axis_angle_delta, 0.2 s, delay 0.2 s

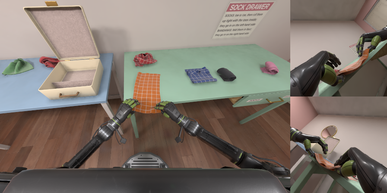R 408 -73 207, 56 68 -47, 30 36 88, 0, tips 14 38 125, 22 50 126, 4 49 126, -13 46 122, -27 49 109. L 417 53 206, 68 -56 -47, -35 30 -88, 35, tips 15 -23 124, 21 -72 125, 4 -73 125, -13 -71 122, -28 -73 109. Base. Head 0 52. Camera 95 0 720, 62 0 -79, 0 -100 0

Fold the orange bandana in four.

right thumb: 0.6 3.7 -1.9; index: -0.3 -2.0 -1.0; middle: 0.1 -1.1 -0.6; ring: 0.0 0.1 0.0; little: 0.0 0.0 0.0
left position: -0.1 0.3 0.1; gripper: 1.9; thumb: 0.0 -0.8 -0.1; index: 0.0 0.6 0.0; middle: 0.0 0.6 0.0; ring: 0.0 0.4 0.0; little: 0.0 0.4 0.0
base: 0.0 0.0 0.0
